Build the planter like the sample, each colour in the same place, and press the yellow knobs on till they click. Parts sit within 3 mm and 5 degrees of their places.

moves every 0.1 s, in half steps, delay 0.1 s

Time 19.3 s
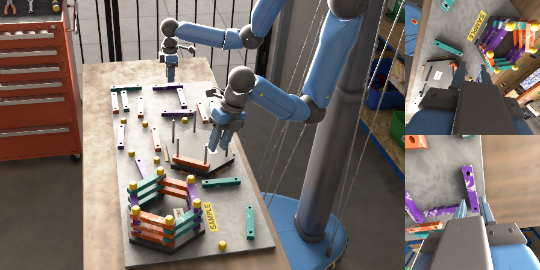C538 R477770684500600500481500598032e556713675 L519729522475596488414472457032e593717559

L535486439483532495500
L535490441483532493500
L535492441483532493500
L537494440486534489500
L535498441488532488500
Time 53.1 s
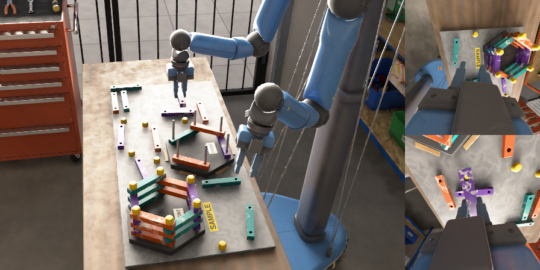C538 R487754628500600500402500481021e559713660 L535728496480596480402481508032e594717555

R495464402
R496468400
R496470400500502500500
R496472400
R496478398
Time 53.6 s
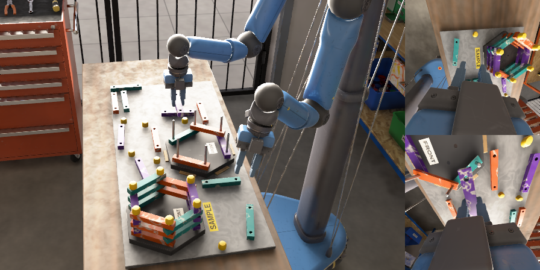C538 R486746600500600501402500482021e549706645 L535728496480596480402481508032e594717555

R496484400
R496496410
R495508424
R497518451
R498522477
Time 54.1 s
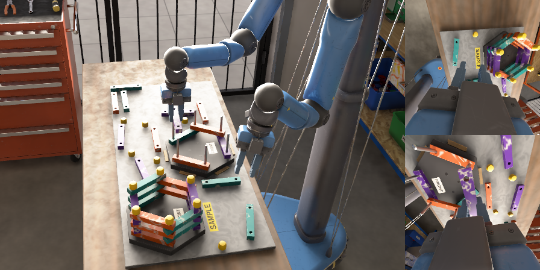C538 R485746577500600501402500482021e543697631 L535728496480596480402481508032e594717555

R499514494
hold
hold
hold
R500500500
R500504500
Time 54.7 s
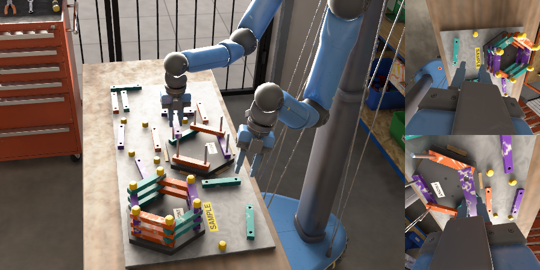C538 R485748576500600500402500482021e543697631 L535728496480596480402481508032e594717555

R500506500
R500506502
R502508502
R502508500
R500508500
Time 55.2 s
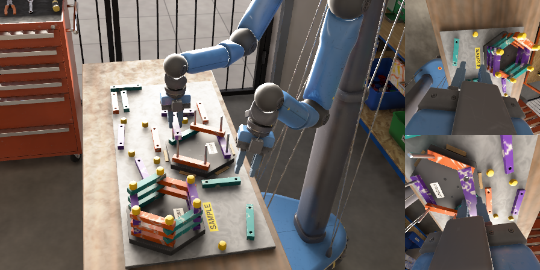C538 R485750576500600500402500482021e543697631 L535728496480596480402481508032e594717555

R500508500
R500508500
R500508500
R500508500
hold
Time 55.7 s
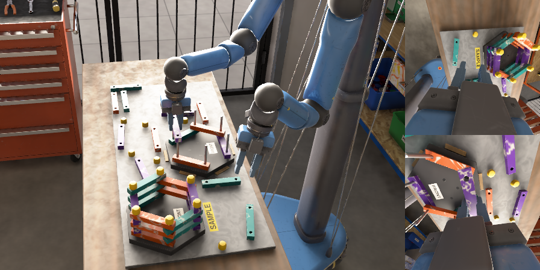C538 R485753576500600500402500482021e543697631 L535728496480596480402481508032e594717555

hold
hold
R500518500
R500540500
R500550500
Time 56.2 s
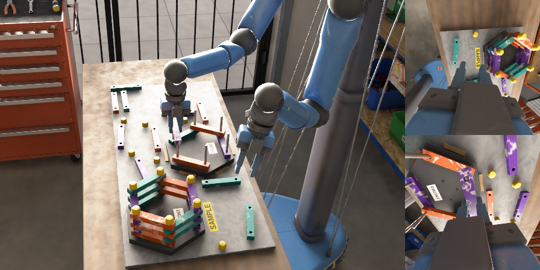C538 R485757576500600500402500482021e543697631 L535728496480596480402481508032e594717555

R500550500
R502548500
R502540500
R500530500
R500522500500500500511
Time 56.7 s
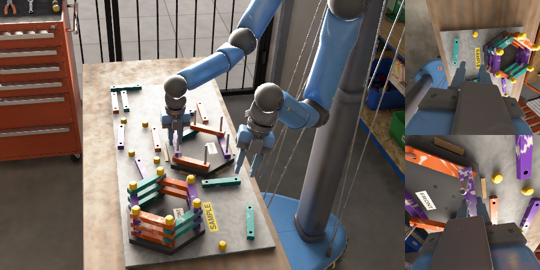C538 R485770576500600500402500482021e542696630 L535728496480596480402481508032e594717555

hold
R500502500
hold
hold
hold
R500472500 L506524501505500493500
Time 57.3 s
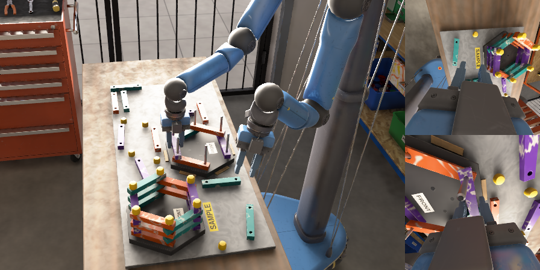C538 R485771576500600500402500482032e542696630 L535728496480596480402481508032e594717555

R502442502 L513552504513500486500
R502420513500504500500 L519574506517500483500
R504408525500508500500 L523586506522500480500
R503408541500512500500 L525590507520500479500
R505418560500516500500 L523590506515500484500
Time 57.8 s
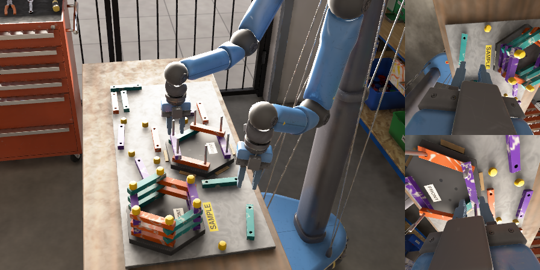C538 R485752580499600500401499486032e545700635 L540746497494600495400495506032e594717554

R507430572498520502500 L521588508508500491500
R506440578495522503500 L521582508502500498500
R508452581492524511500 L517564507
R508462581487524518500 L511544504
R509466587486526520500 L506522501
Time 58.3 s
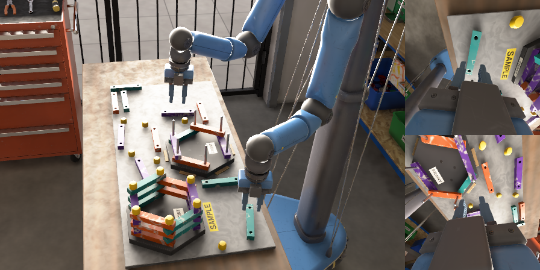C538 R487735600492600494401493507032e552709649 L545768499500600500400500506032e598717558

R508468593489528518500
R509474597489528514500
R508478601492528513500
R508480603494530511500
R508482603497532508500
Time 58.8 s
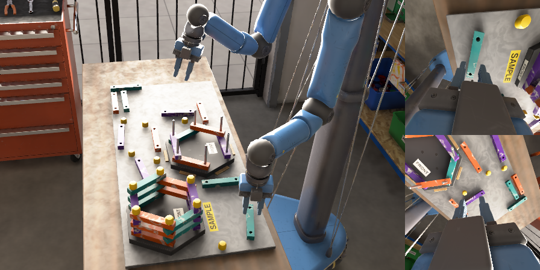C538 R489727626474596488408480534032e566716663 L545770499500600500400500506032e598717559

R508486603497532506500
R507488605499530506500 L500500500
R509492607499530506500
R509494607499532504500
R507496607502532502500
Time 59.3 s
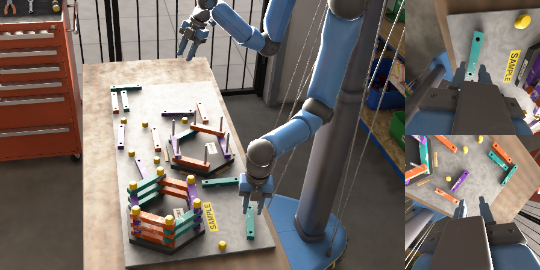C538 R492724655466594493423476560032e575717670 L545770499500600500400500506032e598717559

R507498607502532500500
R509502607502532498500
R509502607502532498500
R507504609502534498500
R507508609503532496500
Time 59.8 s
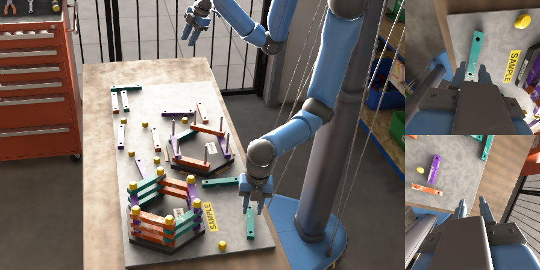C538 R494724685465594504445476580032e576718673 L545770499500600500400500506032e598717559

R507512607501532496500
R508514601499530494500
R506516580499524492500
R504518556499516494500
R501512527499508496500
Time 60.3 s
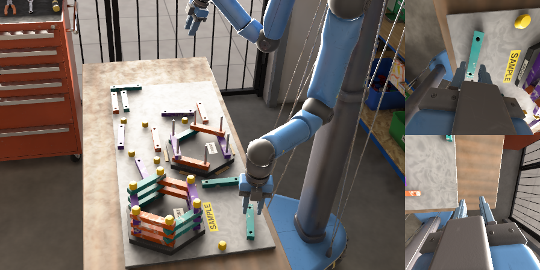C538 R496727710472595511466479592032e572717677 L545770499500600500400500506032e598717559

R501502508
hold
hold
L500514500
L498530502
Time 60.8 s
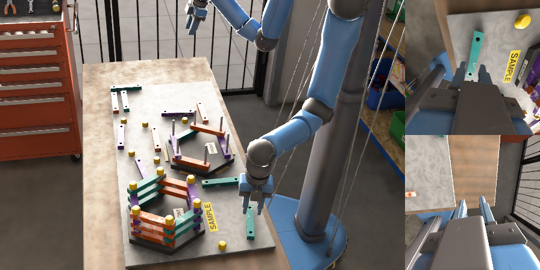C538 R496728712474596512468480593032e571717678 L545770499500600500400500506032e598717559

L498536502
L500536500
L500530500
R500500498 L500522500
L500512500
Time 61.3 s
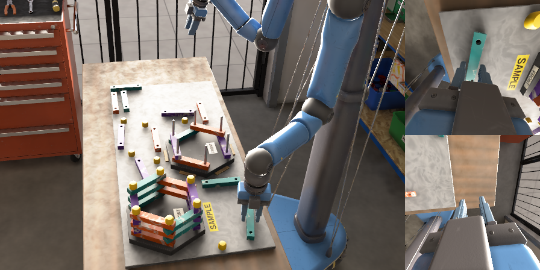C538 R496728712474596512468480593032e571717677 L545779499500600500400500506032e598717559

hold
hold
L500498500500500500468
hold
hold
hold
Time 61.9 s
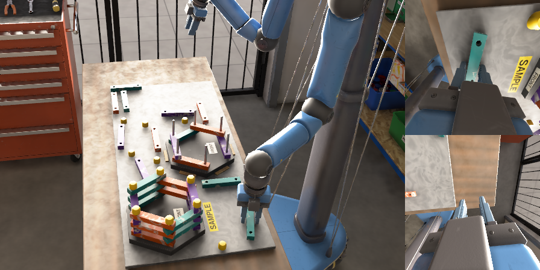C538 R496728712474596512468480593032e571717677 L545780499500600500400500506022e598717559

hold
hold
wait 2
L499476508500504500500
L494454519500508500500
L486442542500514500500
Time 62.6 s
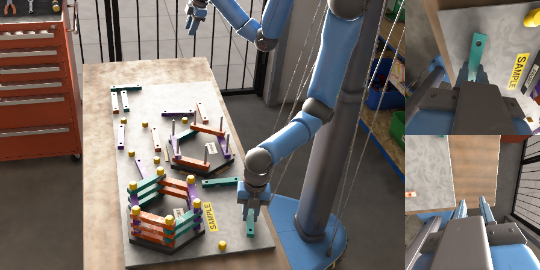C538 R496728712474596512468480593032e571717677 L544775501500600500400500509021e599718560

L478440563500522500500
L474442575500526498500
L474446579502528498500
L473452581502530500500
L471454582502530500500
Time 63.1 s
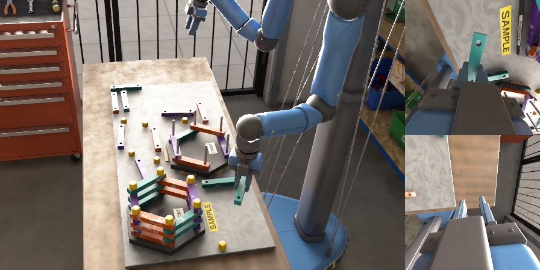C538 R496728712474596512468480593032e571717677 L537760521500600499406500533021e602718564

L471456582500530500500
L471458584499530504500
L470460586499530508500
L470464588498532510500
L470468588498532512500
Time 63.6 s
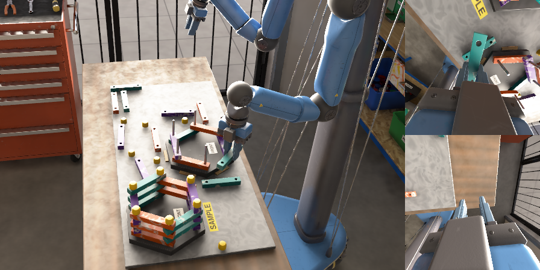C538 R496728712474596512468480593032e571717677 L529748544495600498420497559021e604718565

L470472586500532510500
L472486578501528506500
R500500500 L476502563502522500500
L485514536501514494500
L496520513501506492500
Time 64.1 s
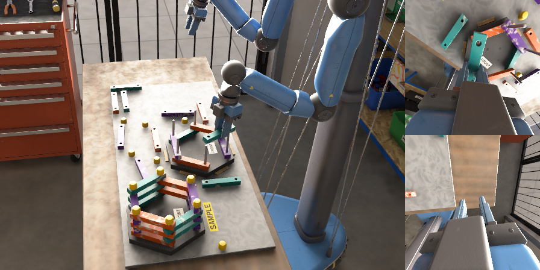C538 R496728712474596512468480593032e571717677 L523746563492600499435495576021e602718565

L500514502
L500506500
hold
hold
hold
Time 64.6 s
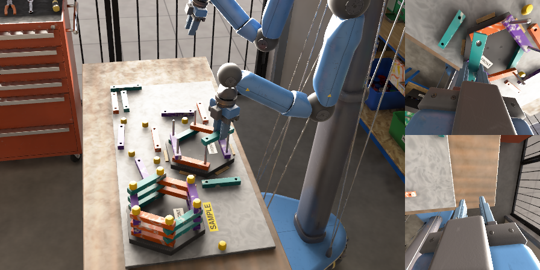C538 R496728712474596512468480593032e571717677 L523748563494600500436496576021e601718565

L500500500500500498500
L500504500
L500506500501500496500
L502508500
L502508500499500496500
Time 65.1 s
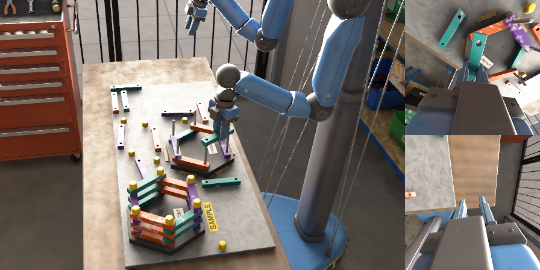C538 R496728712474596512468480593032e571717677 L523750563496600500436497576021e600718565

L502508500
L500508500500500498500
L500508500501500496500
L500508500
L500508500500500498500
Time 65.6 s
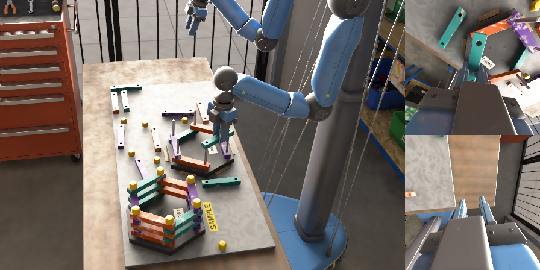C538 R496728712474596512468480593032e571717677 L523752563499600500436500577021e599718565

hold
hold
hold
L500518500
L500540500
L500550500
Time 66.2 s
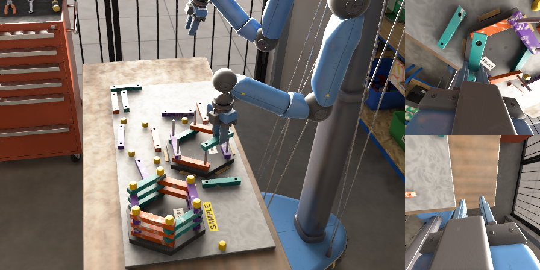C538 R496728712474596512468480593032e571717677 L523756563500600500436500576021e600718565

L502552500
L502548500
L500540500
L500530500
L500522500500500500511
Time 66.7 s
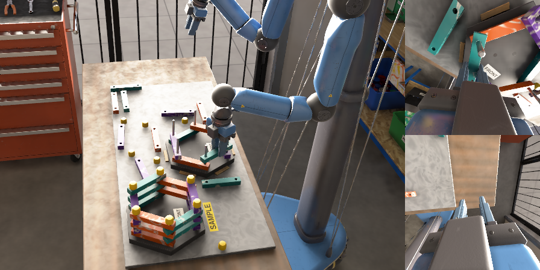C538 R496728712474596512468480593032e571717677 L523769563500600500436500576021e602718565

hold
L500502500
hold
hold
hold
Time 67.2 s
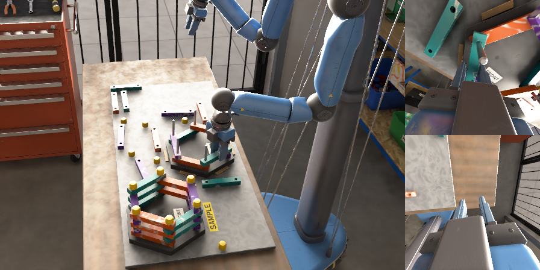C538 R496728712474596512468480593032e571717677 L523771563500600500436500576032e602718565

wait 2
L500474500
L501452496500502500500
L504458478500514500500
L507474459500526500500
L509490449500532500500
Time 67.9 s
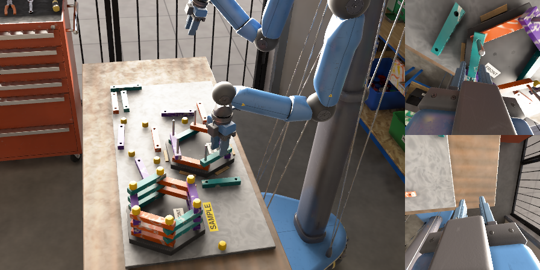C538 R496728712474596512468480593032e571717677 L523763560500600500441500581032e602718565

L510500447500534500500
L512508447498534500500
L511514449498534500500
L508518455500530500500
L507520459500526500500
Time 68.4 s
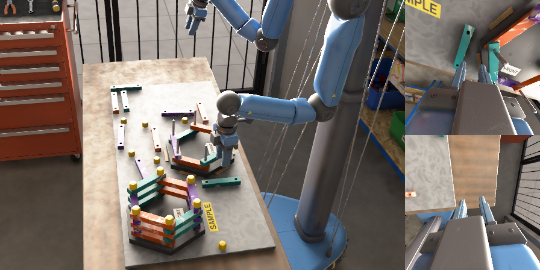C538 R496728712474596512468480593032e571717677 L526765545500600500470500595032e603718565

L506522469498520500500
L504524478498514500500
L502514490500508500500
L500504498
hold
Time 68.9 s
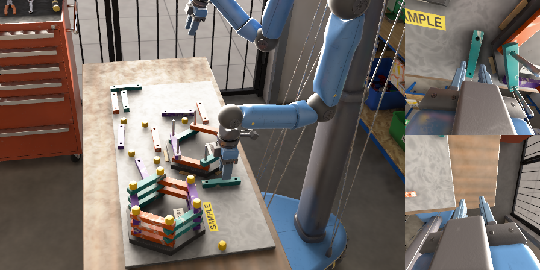C538 R496728712474596512468480593032e571717677 L527770539500600500484500599032e602718565

hold
L500514500
L500530500
L500536500
L500536500
L500530500
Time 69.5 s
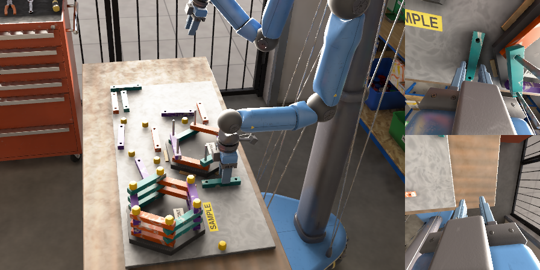C538 R496728712474596512468480593032e571717677 L527776539500600500484500599032e603718565

L500522500
hold
L500502500
L500500500498500500468
hold
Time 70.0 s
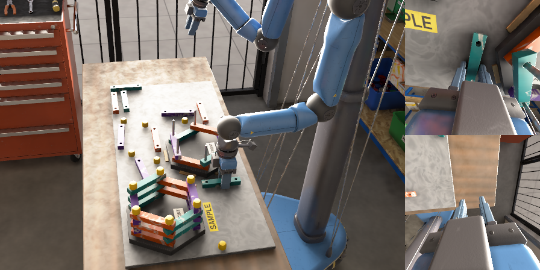C538 R496728712474596512468480593032e571717677 L527780539500600500484500599032e602718565

hold
hold
hold
hold
hold
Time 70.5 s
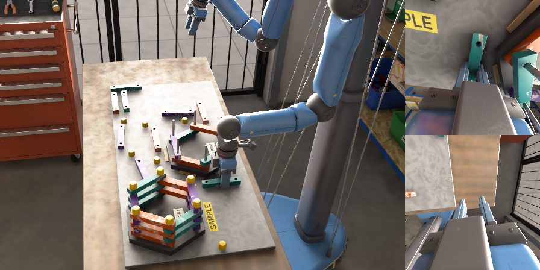C538 R496728712474596512468480593032e571717677 L527780539500600499484501599021e602718565

hold
L500472500
L500444502
L497422508500498500500
L494408513500496500500
L488402520500494500500
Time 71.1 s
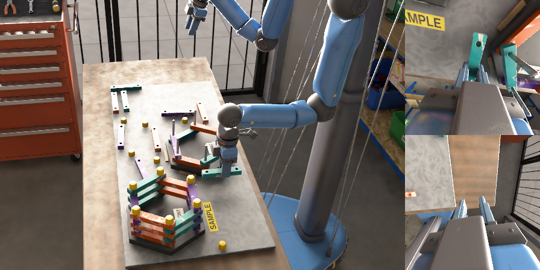C538 R496728712474596512468480593032e571717677 L526764541500600499482501598021e602718564

L482406531502492502500
L474414544500488512500
L467424557498484522500
L461440570500482522500
L457454580505480517500
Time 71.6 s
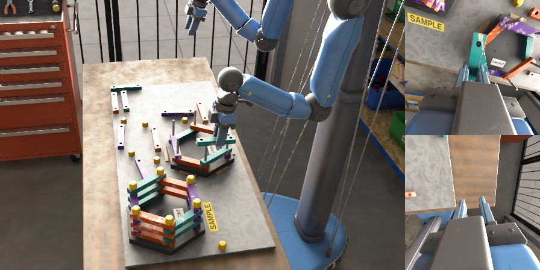C538 R496728712474596512468480593032e571717677 L518742554487599497470498595021e598718564

L452470585508478510500
L450486586509476504500
L448500586509476497500
L448510586509478494500
L450518584506478487500
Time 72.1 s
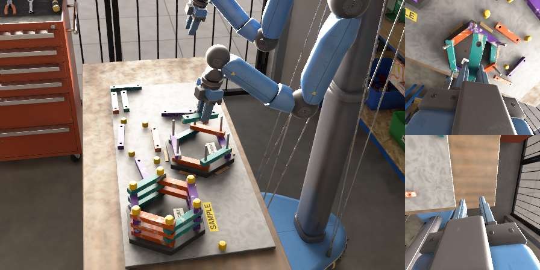C538 R496728712474596512468480593032e571717677 L505739578485599501450491586021e585716568

L455526581503478482500
L461528568499482482500
L470528552499486484500
L480528533500490490500
L488524520
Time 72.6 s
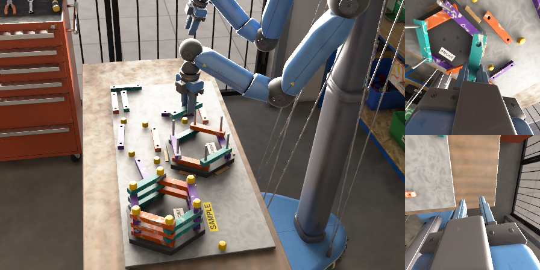C538 R496728712474596512468480593032e571717677 L495747595500600500436500577021e569710575

L496512509500498500500
hold
L500500498
hold
L500500500
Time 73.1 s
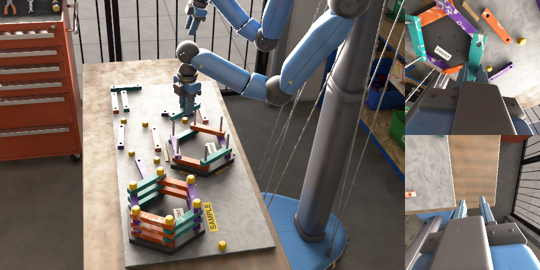C538 R496728712474596512468480593032e571717677 L494748596500600500435500576021e568710575

L500502500
L502506498
L502508498
L502508498
L500506500
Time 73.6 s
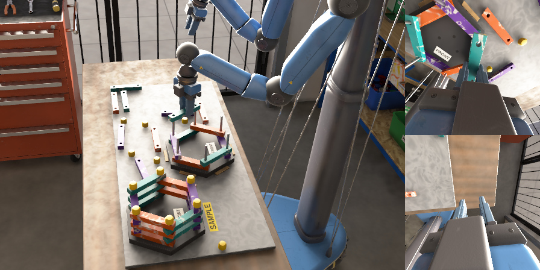C538 R496728712474596512468480593032e571717677 L495750596500600500435500576021e569710575

L500508500
L500508500
L500508500
L500506500
L500506500
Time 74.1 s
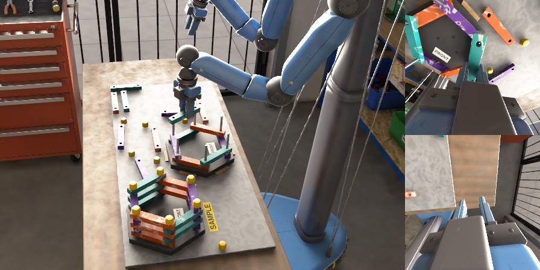C538 R496728712474596512468480593032e571717677 L495752596500600500435500576021e570711575

hold
hold
hold
L502522500
L502544500
L500550500
